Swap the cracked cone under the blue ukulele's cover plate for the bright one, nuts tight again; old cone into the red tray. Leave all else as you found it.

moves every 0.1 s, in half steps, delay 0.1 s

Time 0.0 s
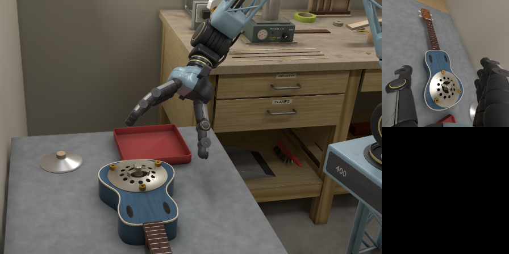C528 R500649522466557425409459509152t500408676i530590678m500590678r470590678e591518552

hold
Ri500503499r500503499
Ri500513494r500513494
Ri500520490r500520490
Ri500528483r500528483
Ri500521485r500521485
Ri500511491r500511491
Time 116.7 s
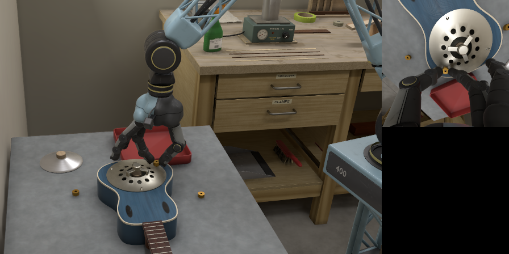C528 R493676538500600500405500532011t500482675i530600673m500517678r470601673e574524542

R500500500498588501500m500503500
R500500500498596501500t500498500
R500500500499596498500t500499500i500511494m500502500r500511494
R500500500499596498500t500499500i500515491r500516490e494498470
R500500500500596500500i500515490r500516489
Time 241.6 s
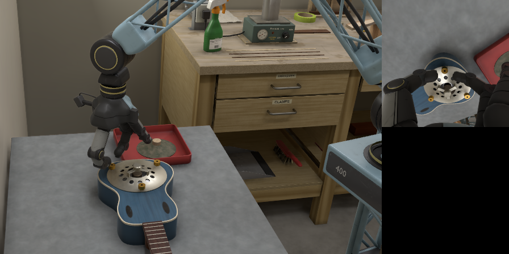C528 R466674532500600500544500590031t500472658i530624657m500526660r470622660e555534508

R500490500
hold
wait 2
Rt500497503m500503503
Rt500485513m500516512
Rt500465520m500538519
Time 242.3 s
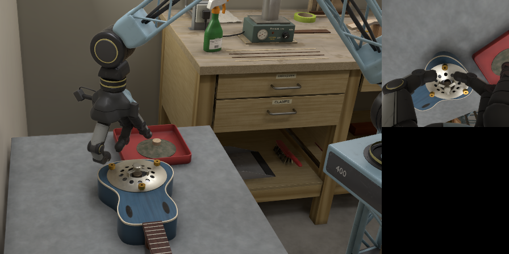C528 R466671532500600500544500590035t500469658i530624657m500528661r470622660e556533508

Rt500448515m500547515
Rt500453506m500540506
Rm500527499
Rt500486497
hold
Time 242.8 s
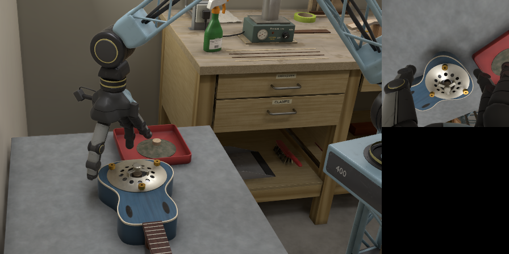C528 R466671532500600500544500590149t500412677i530624657m500584679r470622660e556533508

hold
R500498500500498500500t500502500m500497500r500503497
R502498501500496500500t500502501i500498502m500495502r500502498
R507498502500490500500t500501500i500501500m500500499r500503497
R511496501500482500500t500503499m500498499
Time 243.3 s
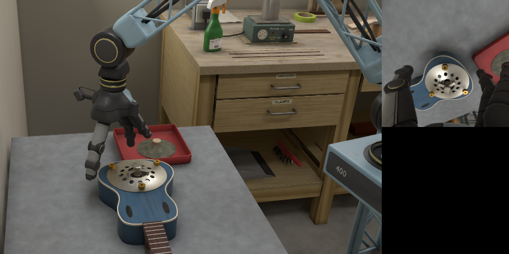C528 R466671532500600500543500590152t500410676i530624657m500587679r470621660e556533508

R513494503500476500500m500498499
R515494502500472500500t500504499m500495499
R516496504500472500500t500504500m500496500
R516496504500472500500t500505500m500495500
R516494504500470500500t500508500m500495500
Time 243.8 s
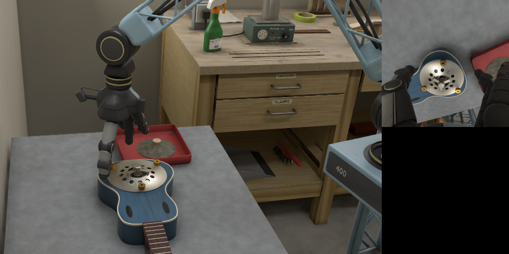C528 R469670533500600500523500597144t500415676i530624658m500582678r470621660e559530511

R516494504500470500500t500504500m500494500
R516496504500472500500t500505500m500495500
R516496504500472500500t500507500m500495500
R515494502502472499500t500509500m500495500
R515494502500472500500t500508500m500494500
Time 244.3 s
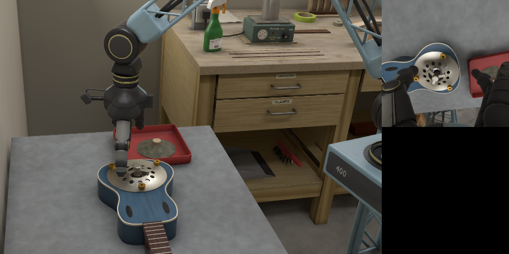C528 R473669534500600500497500600127t500423676i530624658m500574678r470621660e562528514

R516496504500472500500t500507500
R516498506500472500500t500506500m500494500
R515496502500470500500t500506500m500495500
R515496502500472500500t500507500m500494500
R516496506500472500500t500507500m500495500e515492519
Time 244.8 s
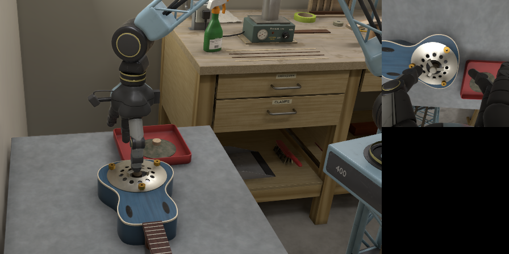C528 R477668534500600500471500596109t500434676i530624658m500566678r470621660e565526517

R517496504500472500500t500507500m500494500e513492519
R516496504500472500500t500506500m500495500
R515496502500472500500t500506499m500494500
R516496504500472500500t500506499m500495500
R516496504500470500500t500506500m500494500
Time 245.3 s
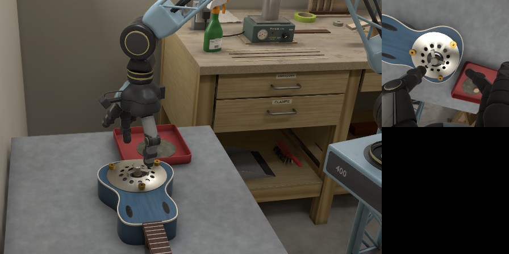C528 R481667535500600500447500585092t500442676i530624658m500558678r470621660e569523521

R516496504500470500500t500506500m500495500
R515498502500472500500t500504500m500494500
R515498502500472500500t500504500m500495500
R516498504500472500500t500504500m500494500
R516498504500472500500t500505500m500495500
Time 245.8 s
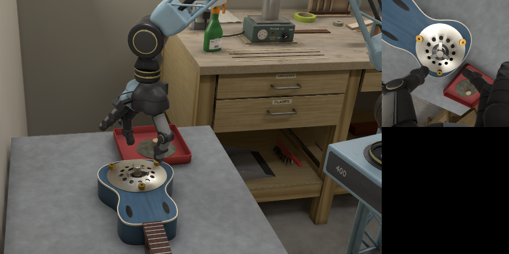C528 R485666536500600500427500568078t500449676i530624658m500550678r470621660e572522523

R516498504500472500500t500506500m500494500
R517500504502472499500m500495500
R516500504500472500500t500506500m500494500
R515502502500472500500t500505500m500495500
R516502504500472500500t500506500m500494500
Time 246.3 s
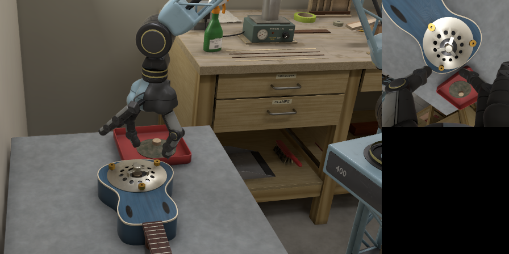C528 R489666537500600500412500547063t500456676i530624658m500542678r470621660e575520525

R513506503500476500500t500505500m500495500
R509506502500482500500t500506500m500494500
R505508503500488500500t500505500m500495500
R504506501t500506500m500494500
R502504499499498498500t500505500m500495500
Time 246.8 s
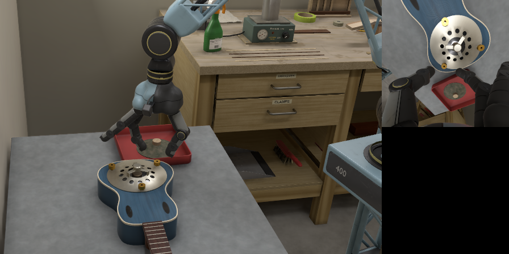C528 R492668538500600500404500529048t500463676i530624658m500534678r470621660e577519527

R502502499t500505500m500495500
R500502500t500505500m500495500
Rt500505500m500495500
Rt500502499i500501499m500497499r500503497
Rt500504499i500497502m500495499r500500499
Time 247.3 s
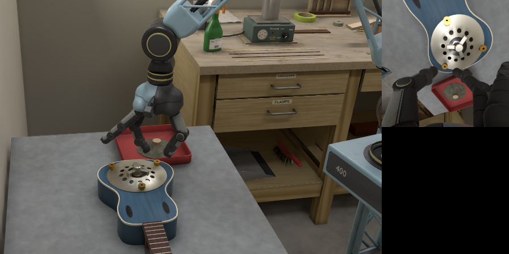C528 R493668538500600500404501528033t500471676i530624658m500527678r470621660e576520528

Rt500503500i500501499m500498500r500504496
Rt500502500i500502498m500497500r500504496
Rt500500501i500505495m500501501r500507494
Rt500501500m500499500r500506495
Rt500503499i500501499m500496499r500502498
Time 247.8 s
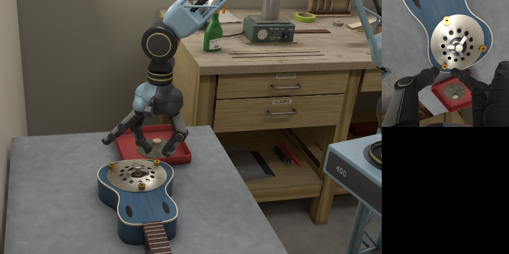C528 R492668538500600500404501528026t500474676i530621661m500523678r470619662e576520528

Rt500501500i500505496m500500501r500503497
Rm500501500r500502498
Ri500505496
Ri500504496m500501500
Rt500501500i500502498m500498500
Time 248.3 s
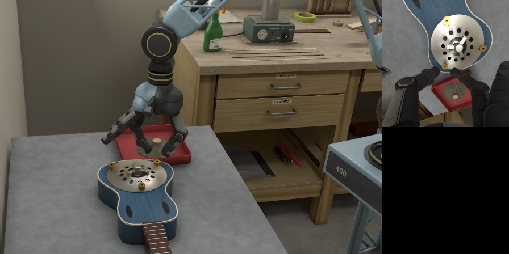C528 R492668538500600500404501528025t500474676i530623659m500523678r470624657e576520528

R500504500i500501499
R500510500t500504499i500495504m500493498r500495504
R501518502t500502500i500500499m500499500r500501500
R502524501t500502499i500499501m500497499r500499500
R502528501t500500501i500503498m500502501r500503498
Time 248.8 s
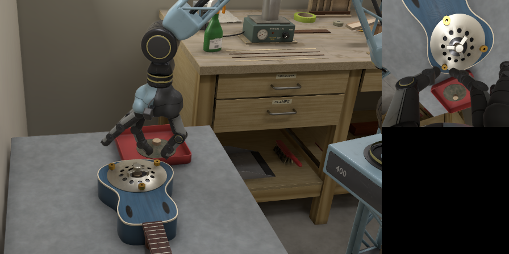C528 R492670538500600500404501528019t500477675i530622659m500519677r470622659e575520528

R500526500
R500518500
R500510500t500501500m500499500
Rt500505500m500496500
hold
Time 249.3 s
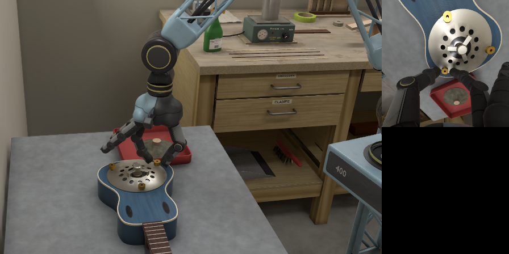C528 R493676538501600500404501528020t500477676i530625657m500520678r470625657e572522528

Rt500502500m500499500
Rt500503499i500499501m500496499r500498501
Rt500504498i500495505m500494498r500494505
Ri500491507r500493506
Rt500505498i500491507m500494498r500492506
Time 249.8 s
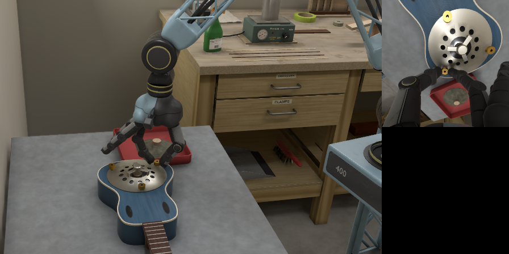C528 R493676538500600500404501528012t500480676i530621660m500516677r470621660e572522528

R500500500501504502500i500492506r500492506
R500500500500522500500i500492505r500492506
R500500500500544500500i500492505r500492505
R500502500500568500500i500492505r500492505
R500500500500584500500i500492505r500493504
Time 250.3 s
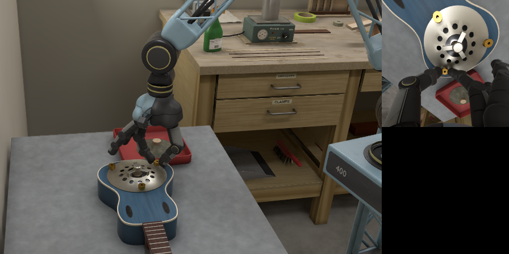C528 R493676538500600500412500548011t500481675i530608669m500515677r470609669e571522527

R500500500499590498500i500493504r500493504
R500502500499592498500e495502474
R500502500500592500500
R502502499500592500500
R500502500500590500500
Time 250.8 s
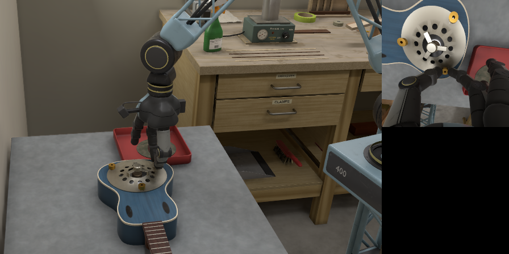C528 R493676538500600500475500597010t500481675i530601674m500515677r470601673e570523519

R500502500500590500500
R500500500500592500500
R499502498499592498500
R499502498499592498500
R499502498500592500500
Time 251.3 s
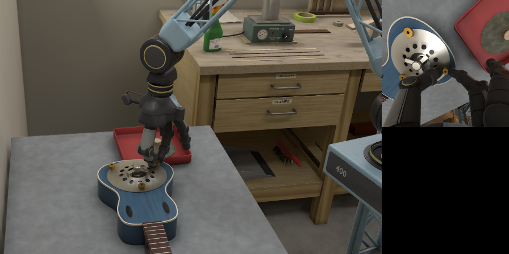C528 R493676538500600499555500584011t500482675i530601674m500516677r470601673e569524510

R501500498500592500500
R499502498500588500500
R500502500499580498500t500502500m500493498r500499500e492508471
R499502498499566498500
R499502498500540500500
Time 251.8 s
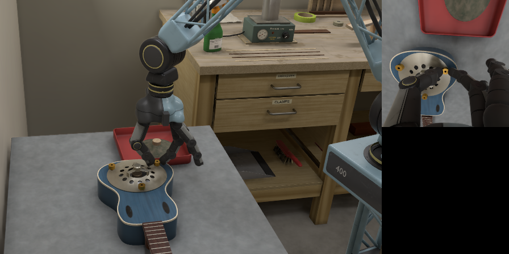C528 R493676538500600500598500521011t500482675i530601674m500516678r470600674e567526501

R499502498t500503499
hold
hold
R499500498t500501500m500496499
Rt500499500m500499500
R500500500m500501500
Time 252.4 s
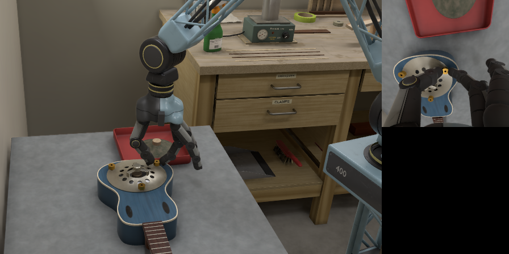C528 R493676538500600500600500509011t500482676i530601674m500516678r470600674e567526499

R500500500500494500500t500499500
R500498500500472500500t500499500m500501500
R500496500500446500500t500498500m500501500
R500496500500422500500t500497500m500503500
R500498500500406500500
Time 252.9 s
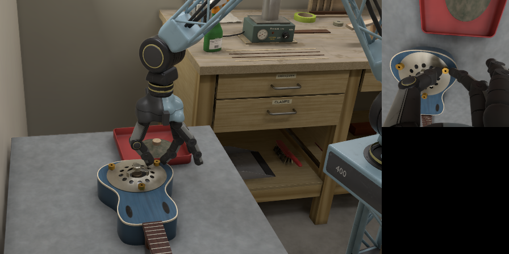C528 R493675538500600500594500535015t500480676i530601674m500518678r470600673e568525501

R499498498500398500500i500507496r500507496
R500500500501396502500t500499500i500515491r500516491
R500500500501398502500t500499500i500516490r500518488
R500500500500402500500i500515489r500515489
R500502500500402500500i500510492r500510492e505496542
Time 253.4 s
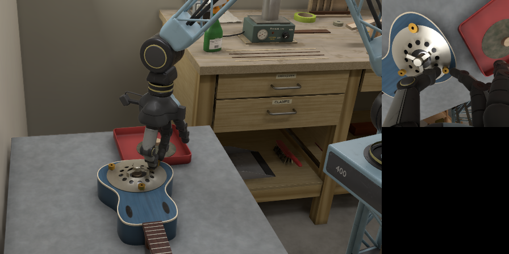C528 R493675538500600500530500595020t500478676i530615665m500521678r470615664e569523511

R500502500500402500500i500507494
R501500502500402500500r500504497
R499500498501402502500i500502498
R499502498501402502500
R500500500500402500500
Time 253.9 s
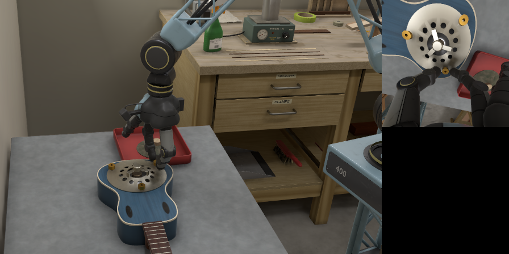C528 R493676538500600500445500583020t500477676i530624658m500521678r470625657e571522520

R500500500500406500500
R500500500500422500500
R502500499500444500500t500501500m500498500
R500498500500470500500t500505500m500495500
R500500500
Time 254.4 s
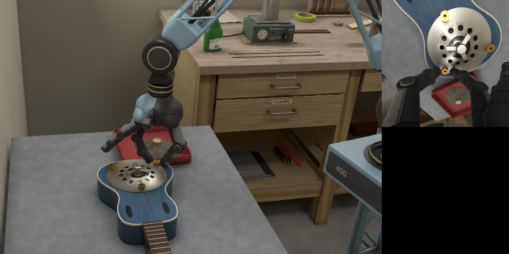C528 R493676538500600500404500529019t500478676i530624657m500520678r470625657e572522527

Rm500496500
Rt500502499i500499501m500496498r500498501
R500500500t500503498i500493506m500493497r500493506
Rr500493506
Rt500505499i500492506m500493498r500492506
R500500500500504500500i500492506r500492506
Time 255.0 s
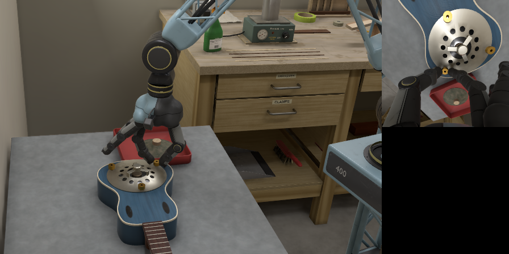C528 R493676538500600500404500528012t500481675i530620661m500516677r470620661e572522528

R500500500500522500500i500492506r500492506
R500500500500544500500i500492505r500492505
R500502500500568500500i500492505r500492505
R501502502500584500500i500493504r500493504e494500479
R502502499498590499500i500493504r500493504
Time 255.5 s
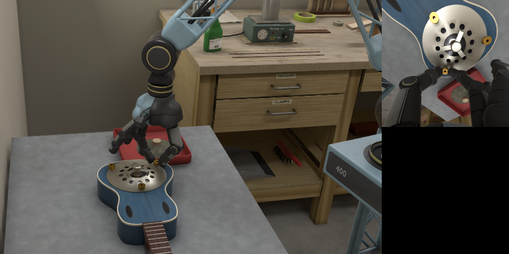C528 R493676538500600500416500554011t500482676i530608670m500516678r470607670e571522525

R502502499498592499500
R502502499500592500500
R500502500502592499500
R502502499500592500500
R500504500500592500500
